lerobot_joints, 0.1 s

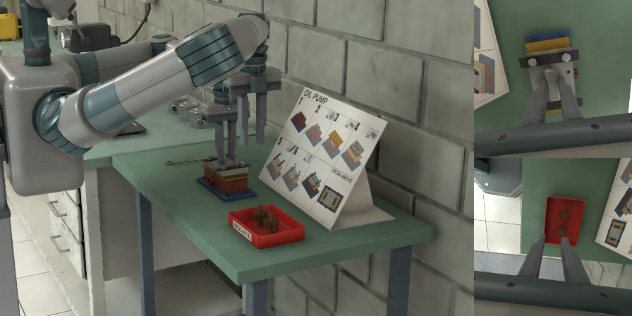R joints 138 53 -120 119 -62 87 147, 481 -302 243, 0 0 -100, 100 0 0, 30. L joints 95 19 -90 104 95 -91 -3, 550 16 90, 0 0 -100, -100 -3 0, 21. Torso joints 642. Camera -249 -1834 756, 39 87 -31, 91 -41 0
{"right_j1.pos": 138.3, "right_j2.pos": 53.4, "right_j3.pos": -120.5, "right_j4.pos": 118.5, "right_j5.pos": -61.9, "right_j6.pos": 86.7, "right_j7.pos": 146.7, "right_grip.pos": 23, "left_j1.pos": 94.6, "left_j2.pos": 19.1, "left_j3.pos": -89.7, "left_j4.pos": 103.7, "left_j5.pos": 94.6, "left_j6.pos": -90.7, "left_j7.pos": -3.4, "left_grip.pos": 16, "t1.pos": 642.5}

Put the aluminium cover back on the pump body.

{"right_j1.pos": 138.3, "right_j2.pos": 53.4, "right_j3.pos": -120.5, "right_j4.pos": 118.5, "right_j5.pos": -61.9, "right_j6.pos": 86.7, "right_j7.pos": 146.7, "right_grip.pos": 23, "left_j1.pos": 94.4, "left_j2.pos": 19.2, "left_j3.pos": -89.8, "left_j4.pos": 103.8, "left_j5.pos": 94.3, "left_j6.pos": -90.5, "left_j7.pos": -3.4, "left_grip.pos": 0, "t1.pos": 642.6}
